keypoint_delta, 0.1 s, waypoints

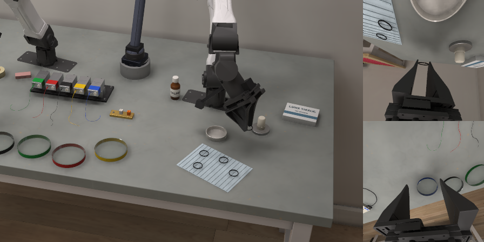R -547 960 1443, 5 100 3, 92 -3 -39, 75. L 204 1007 1330, 57 73 -38, 55 1 84, 25. Camera 1079, 1 60 80, 100 -2 0

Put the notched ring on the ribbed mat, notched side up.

L484501477482502467475502484
